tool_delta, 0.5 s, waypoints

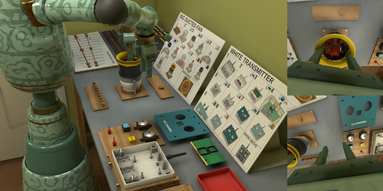R -12 663 1358, -1 100 0, 31 0 -95, 48. L -82 691 1559, 0 100 -1, 7 -1 -100, 69. Base. Camera 859, -2 49 87, 100 3 0

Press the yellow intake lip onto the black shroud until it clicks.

R500500500 L499500505500500484503
